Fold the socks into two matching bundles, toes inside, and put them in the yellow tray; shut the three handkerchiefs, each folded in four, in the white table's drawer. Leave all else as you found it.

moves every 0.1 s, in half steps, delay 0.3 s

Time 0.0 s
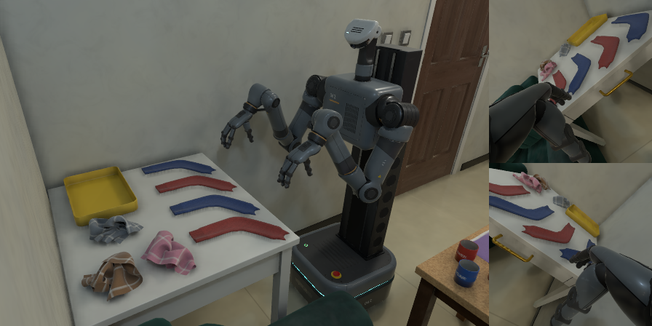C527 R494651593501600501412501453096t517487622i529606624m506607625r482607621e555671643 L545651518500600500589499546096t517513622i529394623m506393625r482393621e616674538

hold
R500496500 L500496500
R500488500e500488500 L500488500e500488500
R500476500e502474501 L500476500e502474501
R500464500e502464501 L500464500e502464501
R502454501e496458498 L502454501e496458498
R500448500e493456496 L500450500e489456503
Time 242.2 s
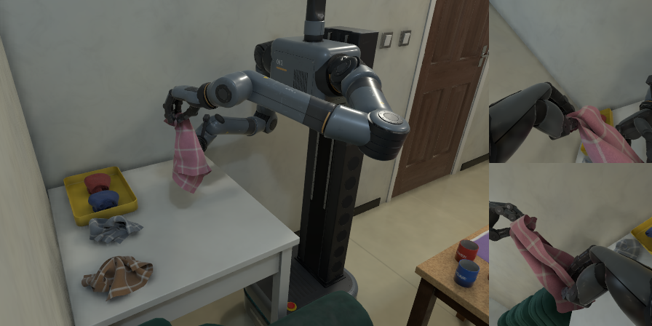C527 R461624492546507411411500454014t517531623i525562625m506561625r486562621e522633611 L454584482456585529572552454000t516458622i524446624m506445624r487451621e575574429

Rt500504500i500495500m500494500r501494500
Rt500504500i499494500m500494500r501494500
Rt500504500i499494500m500494500r501494500
Rt500504500i499494499
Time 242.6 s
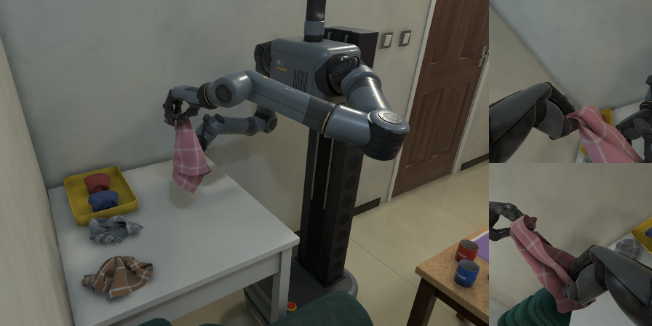C527 R461624492546507411411500454004t517535623i524556625m506554625r487555621e522633611 L454584482456585529572552454000t516458622i524446624m506445624r487451621e575574429

Rt500505500
Rt500507500i500496499m500497499
Rt502513496i499492497m500494497
Rt504527488i499483492m500490494
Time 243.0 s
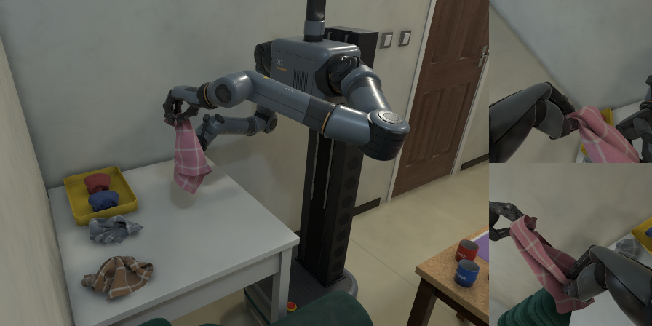C527 R461624492546507411411500454000t516537624i524552625m506550626r487549622e522633611 L454584482456585529572552454000t516458622i524446624m506445624r487451621e575574429

Rt506539478i498475487m500486491
Rt506540478i498475487
hold
hold
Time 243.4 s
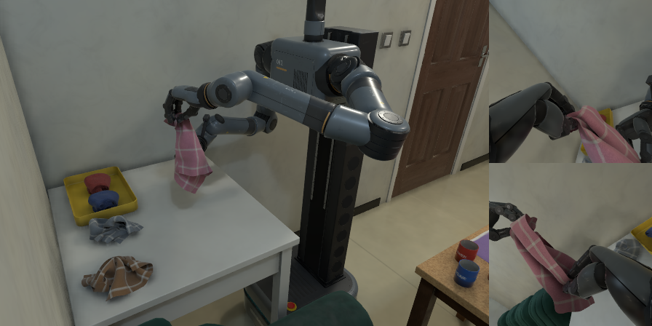C527 R461624492546507411411500454000t516539624i524551625m506549626r487548621e522633611 L454584482456585529572552454000t516458622i524446624m506445624r487451621e575574429

Ri498478488
hold
hold
hold
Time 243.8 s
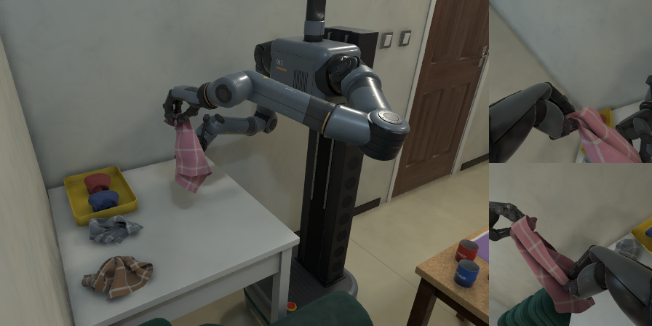C527 R461624492546507411411500454000t515540624i524548624m506549625r487548621e522633611 L454584482456585529572552454000t516458622i524446624m506445624r487451621e575574429

hold
R493496507504500505500 L500502496501496498500
R483492516509500508500 L501502494501492498500
R475484522514502511500 L502504489502486497500
R470480526518502516500 L501508487503482495500
R468480525519502519500 L502508485503480495500
R469480523519500519500 L502508485503478495500
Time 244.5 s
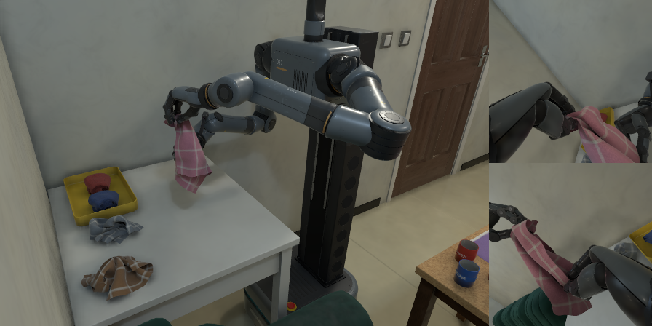C527 R458622495545515412411498454000t515541624i524548624m506549625r487548621e520633612 L454585480456586527576552459000t516458622i524446624m506445624r487451621e576573429

R470478522522500518500 L502510485503480495500
R472476518522502518500 L501510487505480496500
R474476515519502519500 L499510486504480498500
R477476511518502520500 L501510487502480497500
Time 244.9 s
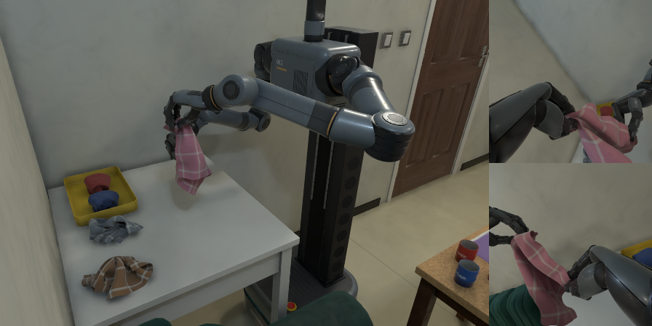C527 R451618500541535416412493454000t515541623i524548624m506550625r487548621e513631614 L455587477456587522583549473000t516458622i524446624m506445624r487451621e578575429

R478476510518502520500 L501512487502482497500
R478476510517502522500 L500512488502482497500
R479476508517502522500 L498512487501482498500
R479474508517502522500 L498514487503482499500
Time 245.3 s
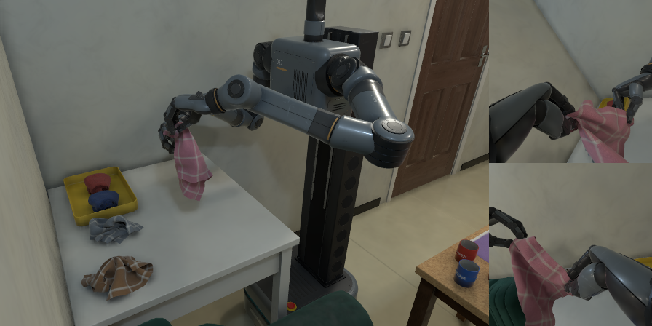C527 R446614503534550421412487454000t515541623i524548624m506550625r487548621e507630615 L455589474455588518587547485000t516458622i524446624m506445624r487451621e579579430

R480472506515502521500t508536480m500486492 L498514487501482498500
R481474505515502521500 L500514488501482498500
R482474503517502522500 L499516490501482498500
R483472501517502522500 L497516489502482497500
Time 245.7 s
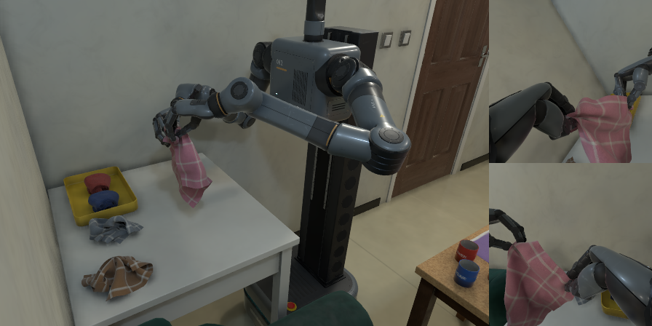C527 R441609505523565428414478453000t514542623i524548624m506550626r487548621e499628614 L455592471454588514589546498000t516458622i524446624m506445624r487451621e579584432

R484470499517500522500 L498518487502480497500
R485472498515500521500 L497516489503482499500
R488478497513502517500 L498514492501486498500
R492484498509502512500 L499510494501490498500
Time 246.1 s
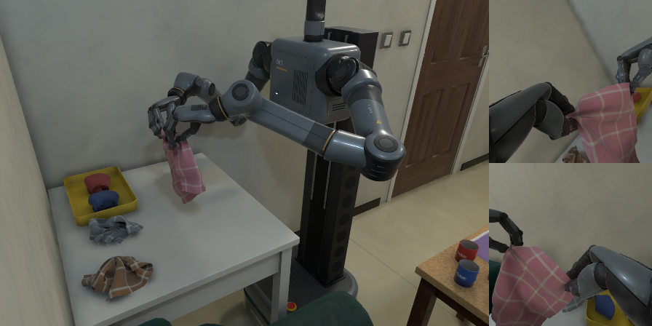C527 R436603506510578438419470450000t514542623i524549624m506550626r487548621e489624613 L454596468455589508589544513000t516458622i524446624m506445624r487451621e577590434

L499504497500494500500
R500496500501500503500t508535480
hold
L500500500
